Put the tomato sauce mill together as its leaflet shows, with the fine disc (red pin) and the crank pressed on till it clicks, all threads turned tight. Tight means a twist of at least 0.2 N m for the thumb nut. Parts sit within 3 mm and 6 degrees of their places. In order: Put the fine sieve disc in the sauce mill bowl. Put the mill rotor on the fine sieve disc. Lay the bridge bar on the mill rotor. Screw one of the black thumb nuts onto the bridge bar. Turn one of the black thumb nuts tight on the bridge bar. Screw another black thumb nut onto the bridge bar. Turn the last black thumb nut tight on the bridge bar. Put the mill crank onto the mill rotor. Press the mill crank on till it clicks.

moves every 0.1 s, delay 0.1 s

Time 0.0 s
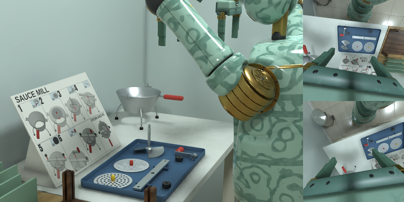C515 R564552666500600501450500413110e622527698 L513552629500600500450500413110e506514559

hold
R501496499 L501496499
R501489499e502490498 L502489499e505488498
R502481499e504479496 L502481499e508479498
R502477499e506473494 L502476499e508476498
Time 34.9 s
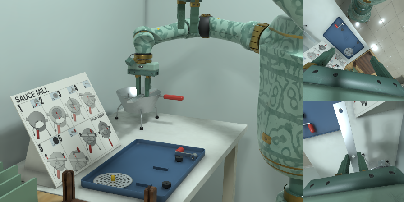C515 R489610710500600498406500535024e554549742 L524540606500600500525500403110e571501554

R495489549
R495489548
R495489550
R495491550e504497503
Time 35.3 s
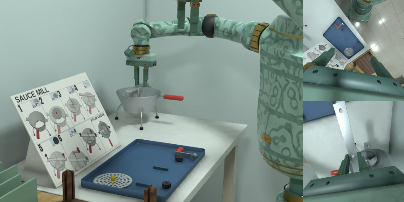C515 R486606732500600498406500535024e558549746 L524540606500600500525500403110e571500554

R495492548e500496501
R496493545e497497499
R497497538e495498498
R496500529
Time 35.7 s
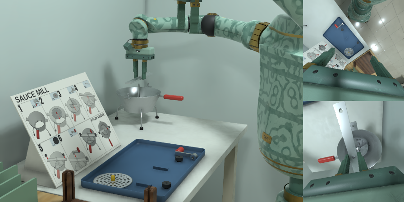C515 R484604750499600498406500535024e558548745 L524540606500600500525500403110e571500554

R497504518
R499507508
R500507502
R500505500
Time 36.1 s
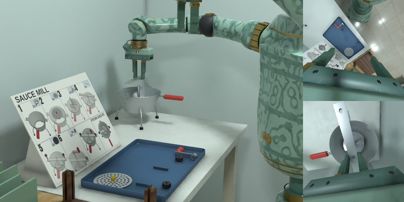C515 R484607753499600499406500535024e556548744 L524540606500600500525500403110e571500553

R500503499
R500501499
hold
R501499500
hold
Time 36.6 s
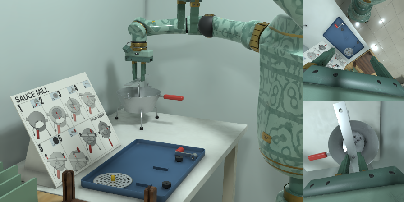C515 R484608753499600499406500535024e556549744 L524540606500600500525500403110e571500554

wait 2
R500500500
R500503499
R500504499
R500504499
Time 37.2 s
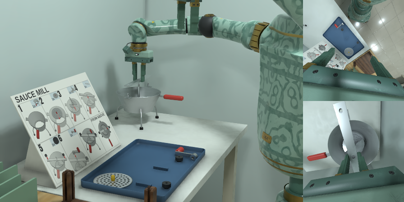C515 R483609753499600499406500535024e556549744 L524540606500600500525500403110e571500554

R500504499
R500504499
R500504499
R500504500
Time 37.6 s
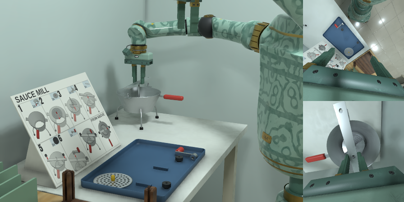C515 R483612753499600499406500535024e556550744 L524540606500600500525500403110e571500554

R501504500
R501504500
R501504500
R500504500
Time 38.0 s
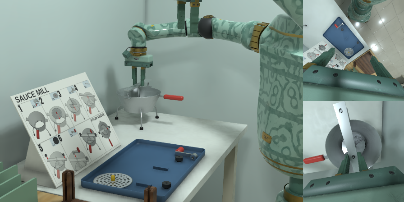C515 R483614753499600499406500535024e555551744 L524540606500600500525500403110e571500554

R500504500
R501504500
R501504500
R501504500
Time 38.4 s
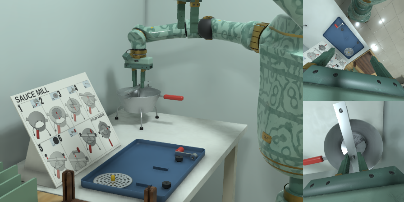C515 R483616753499600499406500535024e555551744 L524540606500600500525500403110e571500554

R500504499
R500504499
R501504500
R501503500
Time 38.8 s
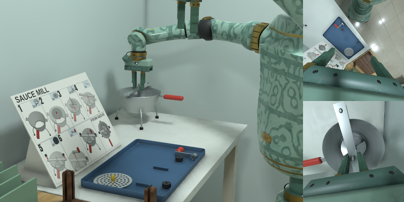C515 R483618753499600499406500535024e555552743 L524540606500600500525500403110e571500554

R501504500
R500504500
R500503500
hold
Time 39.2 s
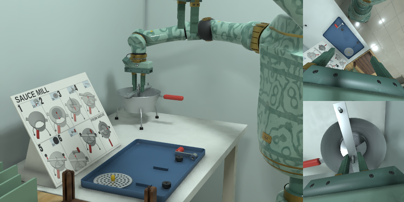C515 R483620753499600499407500536024e555552743 L524540606500600500525500403110e571500554

hold
hold
R501500500500500500514
hold
hold
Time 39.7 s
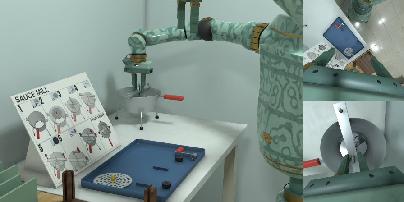C515 R483620753499600499407500535038e555552743 L524540606500600500525500403110e571500554

hold
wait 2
R500493500500500500504
R500486499
R500482493
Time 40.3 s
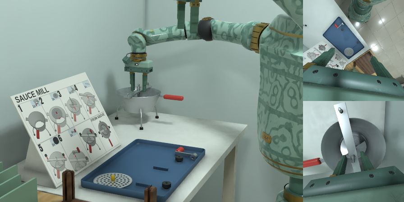C515 R483617753499600499407500536042e555552743 L524540606500600500525500403110e571500554

R499482485
R497485473
R496488461
R497492454
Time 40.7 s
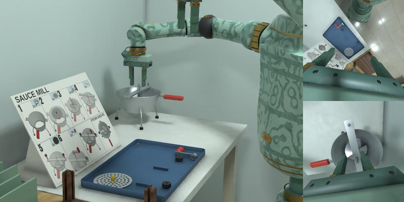C515 R482610739499600500407500535042e555550744 L524540606500600500525500403110e571500554

R499496450
R501498449
R503500450e492496495
R505502450e492495494
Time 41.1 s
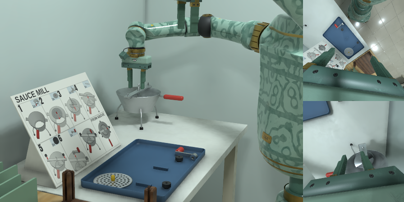C515 R483610717499600500407500535042e553548742 L524540606500600500525500403110e571500554

R507502450
R509502450
R511504451
R514505451
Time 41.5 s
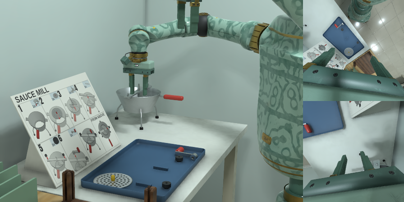C515 R488612695500600500407500536042e548548738 L524539606500600500525500403110e571501554

R516505453
R517506453
R519507454
R521507455
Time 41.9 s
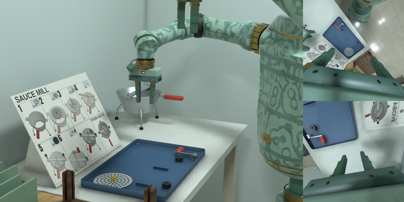C515 R495614677500600500407500536042e542548732 L524540606500600500525500403110e571501554

R524508456499500500500e485500483
R525509458
R526511459
R528514461
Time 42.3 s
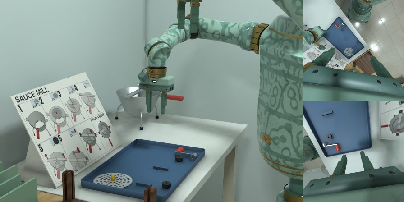C515 R508619656500600500407500536042e535549724 L524540606500600500525500403110e571501554

R529515462
R528518465
R527523467
R522525475
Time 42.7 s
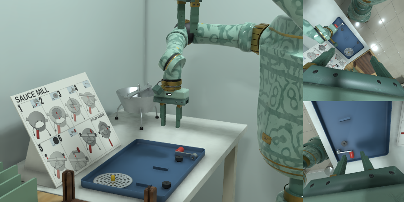C515 R519627643500600500407500536042e529555713 L524539606500600500525500403110e571501554

R516525483
R509521492
R504516497
R501511499
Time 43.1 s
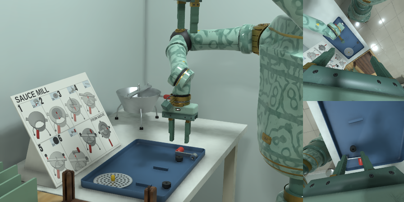C515 R523637638500600500407500536042e527561708 L524540606500600500525500403110e571501554

R500507500
hold
R500501500
hold
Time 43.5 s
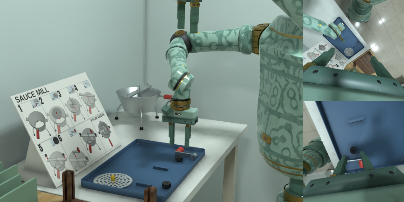C515 R523639638500600499407500536042e527562708 L524540606500600500525500403110e571501554

R501500500
hold
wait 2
R500508500
R501517500500500501500
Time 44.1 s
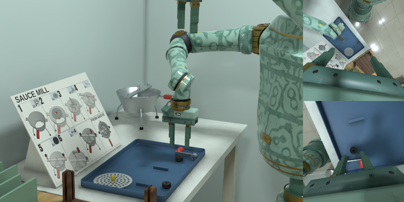C515 R523642638500600499407500536042e527563708 L524539606500600500525500403110e571501554

R501521501
R500521501
R501516500
R500510500
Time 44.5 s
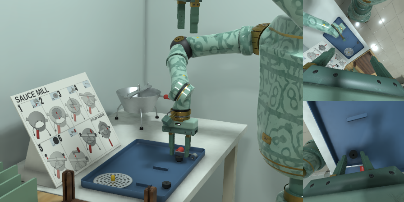C515 R523649638499600499407500536042e527568707 L524540606500600500525500403110e571501554

R501505500
R501502500
hold
hold
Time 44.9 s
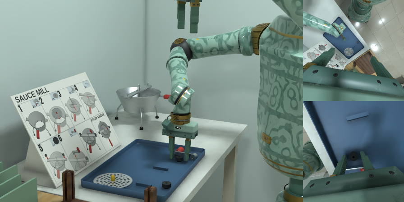C515 R523651638499600499407500536042e527569706 L524540606500600500525500403110e571501554

R500500500500500500460
R500500500500500500460
R500499500500500500470
hold
hold
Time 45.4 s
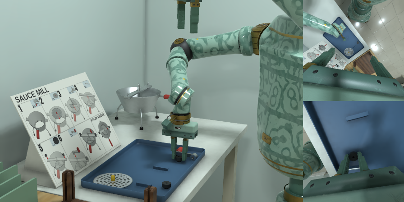C515 R523651638499600499407500536026e527569706 L524540606500600500525500403110e571501554

R501500500
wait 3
R500492500
R500485502
R498479512500499500500
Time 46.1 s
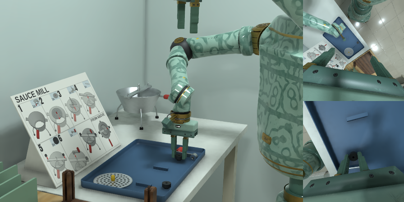C515 R523646639499600499406500535026e527567707 L524540606500600500525500403110e571501554

R496475523500498500500
R494475534500497500500
R493476542501497499500
R492478544501496499500
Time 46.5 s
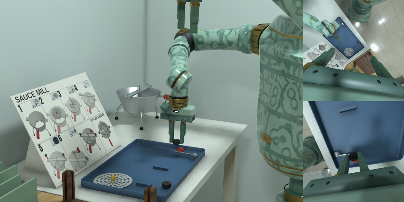C515 R520636655499600499405500531026e533559721 L524540606500600500525500403110e571501554

R491480545500495500500
R491481547500494500500
R492483548501494499500
R491484548501493500500
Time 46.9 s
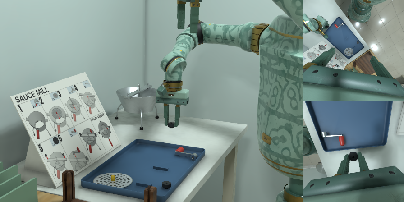C515 R516628673499600499403500523026e547554737 L524540606500600500525500403110e571501554

R490484548501492500500
R490484548501492500500
R491485549501492499500
R491486549501492499500
